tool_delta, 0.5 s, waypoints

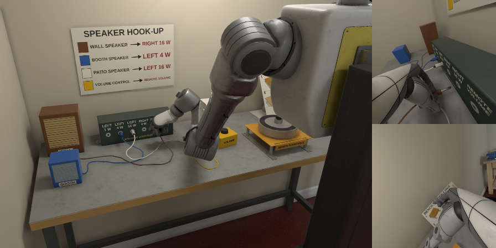R 509 215 1266, -73 50 47, 60 12 79, 104, tips 9 -10 133, 25 112 135, 7 113 135, -11 113 131. L -118 622 1178, -12 95 30, 93 0 37, 0, tips 18 -42 123, 19 -63 124, 7 -49 68, -11 -47 60. Base. Camera 675, 0 43 90, 100 -1 0

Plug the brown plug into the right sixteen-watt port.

R500500499 L504500501500501500500t504470482i507528480m500500500r500500500 B500500500
